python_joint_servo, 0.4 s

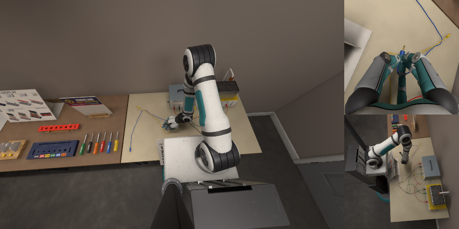R joints -11 55 134 -65 -42 96, 356 212 901, 5 62 -78, 92 -33 -21, 6, tips 0 -11 145, 11 -4 145, 7 8 146, -6 10 146, -12 -6 146. Torso joints 866. Base. Camera 6 183 1792, 45 -3 -89, -7 -100 0
arm.servo_j([-0.189, 0.960, 2.337, -1.132, -0.731, 1.684])
arm.gripper.move(0.006)
arm.move_thumb(0.000, -0.011, 0.145)
arm.move_index(0.011, -0.004, 0.145)
arm.move_middle(0.007, 0.008, 0.146)
arm.move_ring(-0.006, 0.010, 0.146)
arm.move_little(-0.012, -0.006, 0.146)
torso.move(0.866)
base.move(0.000, 0.000, 0.000)

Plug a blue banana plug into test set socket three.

arm.servo_j([-0.206, 0.971, 2.452, -0.555, -0.889, 1.656])
arm.gripper.move(0.000)
arm.move_thumb(0.000, -0.007, 0.144)
arm.move_index(0.006, -0.002, 0.142)
arm.move_middle(0.003, 0.004, 0.143)
arm.move_ring(-0.002, 0.003, 0.142)
arm.move_little(-0.006, -0.002, 0.143)
